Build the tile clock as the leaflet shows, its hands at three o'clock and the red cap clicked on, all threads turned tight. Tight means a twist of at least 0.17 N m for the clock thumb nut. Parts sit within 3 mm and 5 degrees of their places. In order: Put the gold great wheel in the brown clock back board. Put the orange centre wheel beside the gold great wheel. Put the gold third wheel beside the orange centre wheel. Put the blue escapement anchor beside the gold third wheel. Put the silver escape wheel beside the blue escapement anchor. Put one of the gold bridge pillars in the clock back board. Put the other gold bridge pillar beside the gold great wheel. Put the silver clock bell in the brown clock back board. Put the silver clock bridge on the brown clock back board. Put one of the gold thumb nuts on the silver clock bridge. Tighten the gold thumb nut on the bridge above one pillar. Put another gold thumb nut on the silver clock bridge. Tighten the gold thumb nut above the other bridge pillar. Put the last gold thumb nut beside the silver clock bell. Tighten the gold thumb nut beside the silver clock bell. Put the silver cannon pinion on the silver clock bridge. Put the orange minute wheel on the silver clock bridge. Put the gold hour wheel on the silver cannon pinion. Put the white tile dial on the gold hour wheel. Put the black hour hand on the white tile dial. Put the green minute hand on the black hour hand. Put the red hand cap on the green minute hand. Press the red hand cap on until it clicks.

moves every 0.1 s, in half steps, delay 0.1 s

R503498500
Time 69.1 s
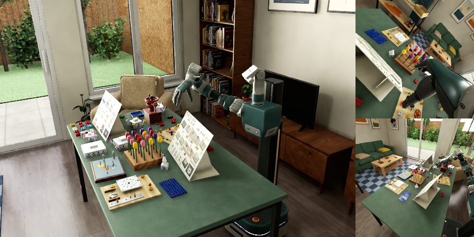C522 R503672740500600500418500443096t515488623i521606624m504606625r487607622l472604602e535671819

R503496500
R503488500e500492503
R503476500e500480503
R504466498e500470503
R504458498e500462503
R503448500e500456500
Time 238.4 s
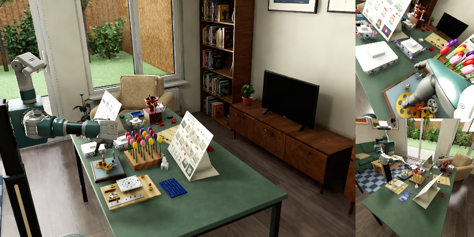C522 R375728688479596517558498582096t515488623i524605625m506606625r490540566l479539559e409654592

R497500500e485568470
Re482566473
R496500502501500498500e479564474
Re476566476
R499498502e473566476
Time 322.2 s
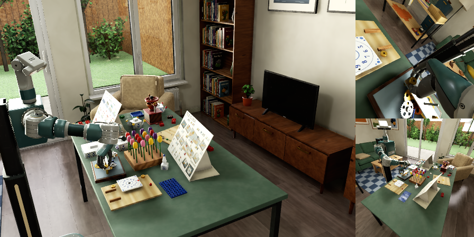C522 R386735652500600501443501418020t514529624i524565625m506564624r490541558l478541553e408660598

R497498500500432500500t501504500i500495500m500498501
R498500499500482500500i500496500m500497501
R500500500498542499500t501503499i499498499m500499499e501502484
R499500502498590499500t501509497i499497498m500498498r500500498l500501498
R499500502498614499500t502514496i499495498m500496498r500500497l501500497e502516438
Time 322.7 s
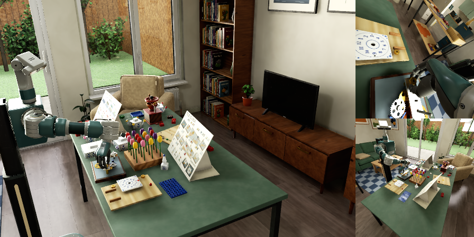C522 R386735652500600500460500408017t514531624i524563625m506562625r490540566l479539559e408658605

R498500499500618500500t502512496l501500497
R497498500500618500500t503512497i499494499r500500497l501500497e497510413
R497498500499618502500i499493498m499495498r500500497
R497498500499618502500i499494498l500500498e486506400
R496498499500610500500t502509498i499495499m500496499r500500498
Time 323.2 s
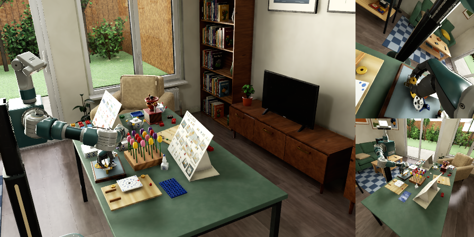C522 R387735652500600500401500487015t514532624i524562625m506561624r491540561l479539555e407662586

R497498500502572501500t501503499i500499500m500499500r500500501l501500500
R496498502502522501500t500500499i500501500m501501500l500500501
R496500502500460500500t501499500i500502500m500502500e509496536
R496500502500412500500t501499500i500502500m500502500
R496498502500388500500e516496596
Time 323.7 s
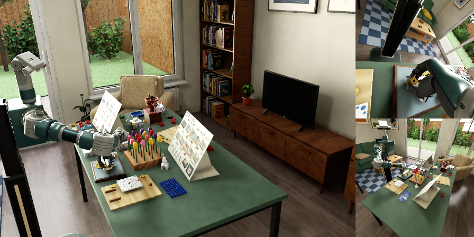C522 R387735651500600500400500507019t514530624i524564625m506563625r491540561l479539555e406662575

R497500500500384500500
R498498499501384498500e506488589
R497500498500384500500
R497498500500384497500i500501500r500500501l501500501e499482575
R497500500498392499500t501502501i500497500m500498501r499500505l500500505
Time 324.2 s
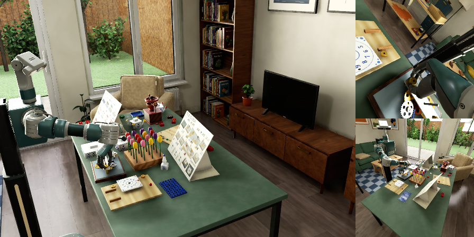C522 R386735651499600501442500418020t514529624i524565625m506564625r491540561l479539555e408660598

R497498500498430499500t501501500i500499500m500500501l500500504
R497500500500482500500t501506499i499497499m500498499r500501502l500500502
R497500500500544500500t501512497i499495499m500496498r500500497l500500498e501504484
R498500499500590500500t501514496i499494498m500495497r500500497l501500497
R497500500498612499500r500500497
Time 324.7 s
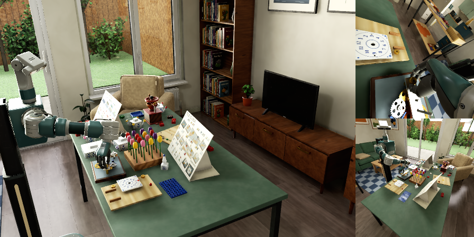C522 R386735652500600500460500408016t514532624i523563625m506562625r490540564l479539558e408658605

R497500500498618499500t503513496i499493498m500494498r500500497l501501497e499518424
R497498500499618502500
R497498500499618502500r500500497l500500498e493506405
R497498500500618500500r500501497l500500498
R497498500500610500500t502510497i499495499m499497499r500500498
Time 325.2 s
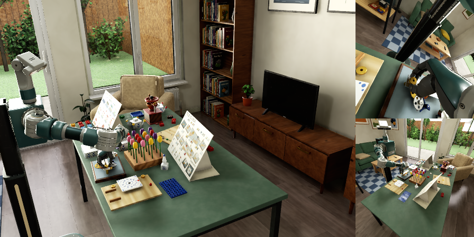C522 R387735652500600499401500487015t514532624i524562625m507561624r490540559l479539554e407662586

R497498500502570501500t501503499i500498499m500499499r500500501l501500500e485500434
R496498499502520501500t500499500i500501500m500501500l500500501
R496498502500460500500i500502500m501501500
R496500502500412500500t501499500i500502500m500502500r500500501l500500501e515502576
R496500502500390500500
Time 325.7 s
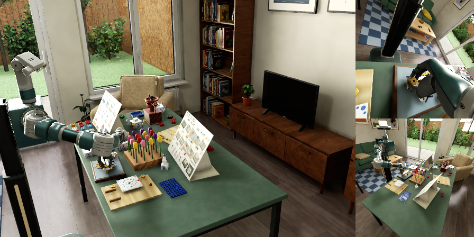C522 R387735651500600500400500507019t514530624i524564625m507563625r491540560l479540554e405662575

R497500500500384500500e511490596
R497498500501384498500
R497498500501382498500
R498500499500382497500m500501500r500500501l500500501e499482575
R498500499498392499500t500503500i500498500m500499501r499500506l500500505
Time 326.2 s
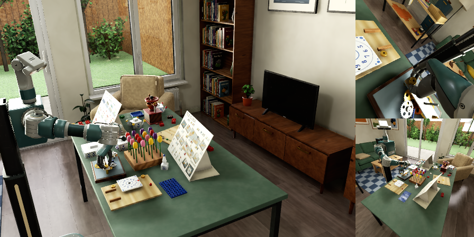C522 R386735652500600501443501418020t515529624i524565625m507564624r491540560l479539555e408661598

R497498500498432499500t500504500i500496500m500497501
R497500500500482500500t500499500m500496500
R497500500500542500500t500504499i499500500m500500499
R497500500500590500500t501510497i499498499m500498498r500500497l501500498e502512458
R499500502498612499500t502515496i499496498m499496498
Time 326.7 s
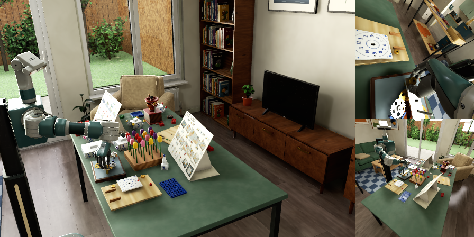C522 R386735652500600500460500408018t514530624i523563625m507563625r490540566l478539559e408659604

R500498500498616499500i499495498l501500497
R498498499500618500500i499494498m500495498r500500497l501500497e496516412
R496498499502618501500i499493498
R496498499500618503500r500500497l500500498e486504400
R497496500499610502500t503509498i499495499m500497499
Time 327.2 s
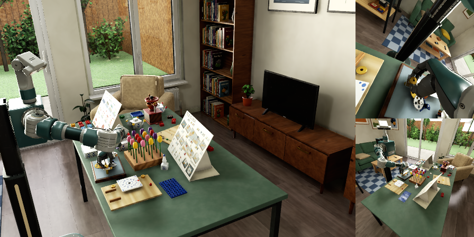C522 R387735652501600500401501487015t513532624i524562625m506561624r490540561l479539555e407663585

R496496502500570500500t501503499i500499500m500499500r500500501l501500500
R494498501502520501500t500499500i500501500m500501500l500500501
R494498501502458501500i500502500m500501500
R496500502500412500500t501500500m500502500e517498577
R496500502501388498500
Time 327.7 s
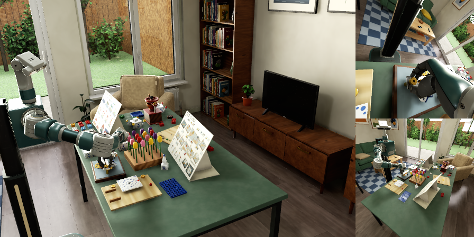C522 R386735651500600500400500508019t513529624i524564625m506563625r490540562l478540555e405663575

R496498502501384498500i500499500e512490598
R498498499500382500500i500499500
R498498499498382499500e502484584
R498500499500382497500
R497500500501390498500t501500500i500498500m500499501r500500504l501500504
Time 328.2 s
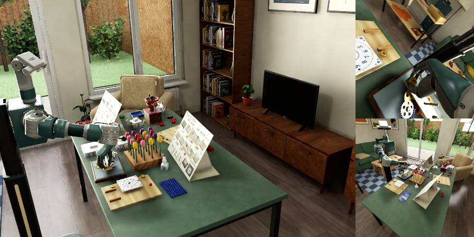C522 R386735652500600500442500418019t514529624i524564625m506564625r490540562l478540555e408661598

R497500500500430500500t501502500i500499500m500500501e499486533
R497498500498482499500t502508498i499497499m500498499r500501502l500500502
R499500502498544499500t502513497i499495499m500496498r500500497l500500497
R497500500498590499500t501507498i499497499m500498499r500500497l501500497
R498500499500612500500t501505499r500500497e502516438
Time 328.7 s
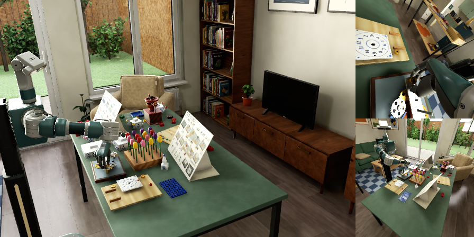C522 R386735652500600500460500409016t515532624i524563625m506563624r490540563l479539557e408659605

R498500499500616500500t501506498i499496498m500498499r500500497l501501498
R497498500500616500500t502509498i500495499m500497499l500500498
R497498500500618500500t502510497r500500497l500500498e492508407
R497498500500618500500t502512497i499494499m500496499r500501497l500500498
R496498502500608500500t503513496l500501498
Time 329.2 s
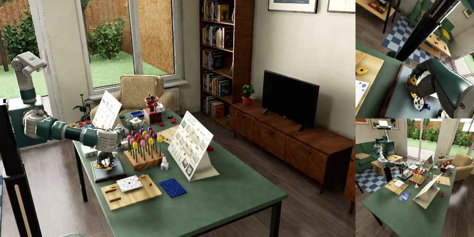C522 R387735652501600500401501488015t514532624i524562625m507562624r490540559l479540554e407663585

R496498502502570501500i498494498
R496498502502528501500t503513496i499493498m499495498r500501499l500501499e494498474
Rl500501499
Rt503512497i499494498m500496499r499501499
Rt502510497i499495498m500497499
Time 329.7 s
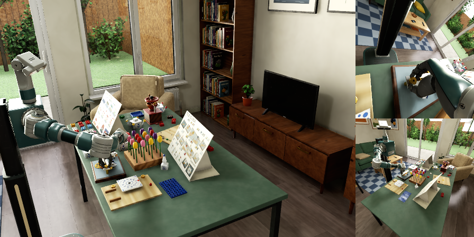C522 R387735651500600500404500529014t514532624i524562625m506561624r490541557l478541551e405663572

Rt500503499i499498500m500499500r501500500
R496498502500490500500t499500500i500501500m500501500r501499501
R496498502500452500500t500499500i500502500m500502500
R497500500501412498500t500499500i500502500m500503500e517498577
R497500500501388498500i500502500
R497500500500382500500
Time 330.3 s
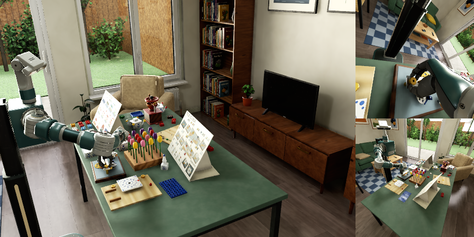C522 R387735651500600500400500498019t515529624i524564625m506563624r491541557l478542551e406663580

R496500499498382499500e506490589
R498500499500384497500r500500502l500499501
R498498499501384498500e500478573
R498498499500390500500t501500500i499498500m500499501r499500508l501498508
R497498500498430499500t501502500i499499500m500501501
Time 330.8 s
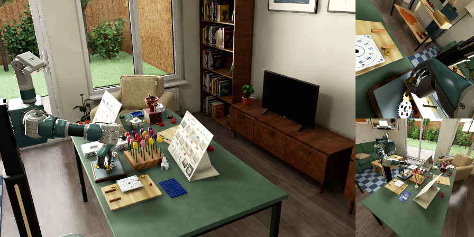C522 R386735652500600501451501413020t514529624i524565625m506564625r491541559l478541552e408660601

R497500500498482499500t501507498i499497499m500498499r499500504l500499504
R499500502498544499500t500504500i500496500m500497500r500500502l500500502
R499500502500590500500t500504499i500498499m500498499r500499500e501516460
R498500499500612500500t502507498i499496499m500497499r500500498l500501498
R498500499500616500500t503512496i499494498m500495498r500500497l501500497e500514427
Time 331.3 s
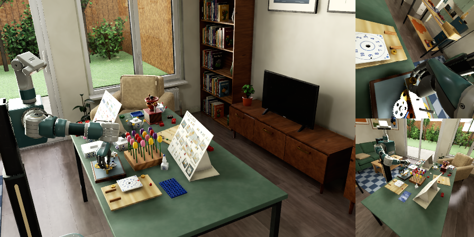C522 R386735652500600500451500413016t514531624i524563625m506562625r490540566l479539559e408660602

R497498500499616502500t504512496r500500497l501500497
R497498500499616502500t504513496i499494498r500500497l501501498
R497498500500618500500r500500497l500500498e486504400
R496496499500610500500t502509498i499495499m500497499
R496496499500570500500t501503500i500498500m500499500r500500501l500499500
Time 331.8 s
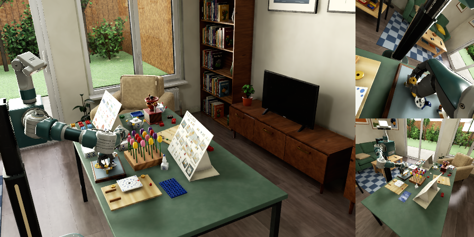C522 R387736652500600500400500498014t514532623i523562625m506561624r490540561l479540555e406663580

R496498499502520501500t500499500i500501500m500501500l500500501
R496500502500458500500i500502500m500501500
R497500500500410500500t501499500m500501500r500500501e517496580
R496500502500388500500t501500500
R496498502501384498500
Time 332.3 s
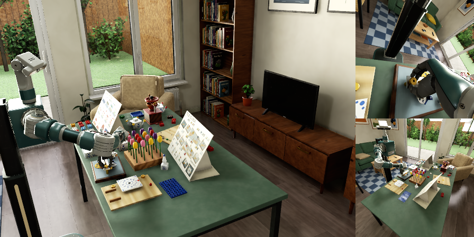C522 R386736651500600500400500498019t514530624i524564625m506562625r490540562l479540556e406663580

R496500499501384498500t500501499e506490589
R498498499501382498500
R498498499498382499500
R497500500498392499500t501498501i500498500m500498500r500500504l500500504e498480562
R497500500498432499500t501501500i500499500m500499500
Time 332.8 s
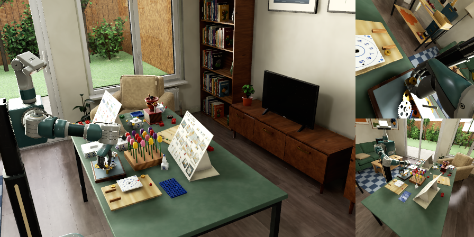C522 R386735651500600501451500413019t514529623i524564625m506563625r490540562l479540556e408661601

R498498499500482500500t502507499i500497499m500497499r500501501l500500501
R500500500500542500500t502513497i499494498m500495498r500500497l501500497
R499500502500588500500t501510497i499495498r500500497
R499500502498612499500t502511497r500500497e501520440
R497498500498618499500i499495499m500495498r500500497l500500498
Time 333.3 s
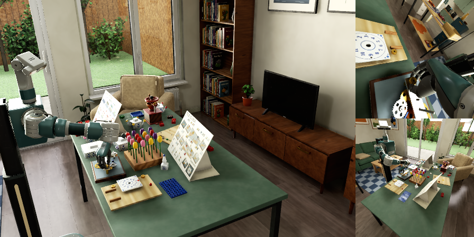C522 R386735652500600500452500412015t514532624i523562625m506561625r490540563l479539557e408661602

R497498500498620499500t502511497i499494499m500494498l500500498e496512414
R497498500500620500500t502512497r500500497l500501498
R497498500500618500500e486504398
R497498500502610501500t502509498i500496499m499496499l500500499
R497498500502570501500t501503499i500499499m500499499r500500501l500499500
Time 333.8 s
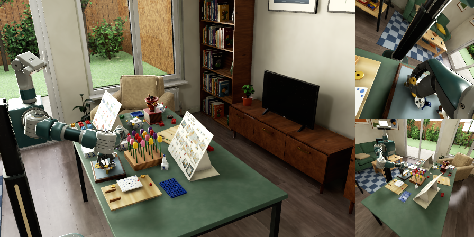C522 R387736652501600500400501497015t514531624i523562625m507560625r490540559l479540554e406663580

R497498500502520501500t500500499i500501500m500501500l500499501
R496500502500460500500t501499500i500502500m500501500e510496538
R496500502500414500500t501499500m500501500
R496500502500390500500
R497500500500384500500e511494596
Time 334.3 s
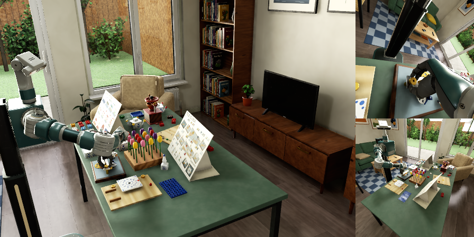C522 R386736652500600500400500497019t514529624i524564625m506562625r490540560l478539554e406663580

R498498499501382498500
R498498499500382497500e503482583
R497498500498384499500t500501500
R497498500498392499500i500498500m500498500r500500506l500500505
R497500500500432500500t500504500i500496500m500500501
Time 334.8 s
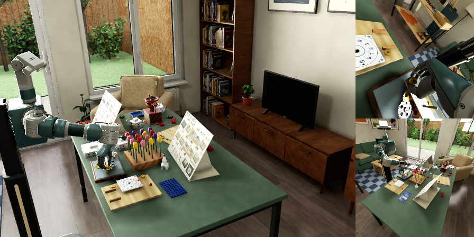C522 R386735652500600501452500412020t515529624i524564625m506563625r490540560l478539554e408661602

R498500499500482500500m500501500e500492510
R500500500498544499500t500499500i499500500m500499500
R499500502498590499500t501505499i499498499m500496499r500501499l501500500
R497500500500612500500t503511497i499496498m500494498r500500497l501500497e501518435
R497500500500616500500t503514496i500494498m500492497
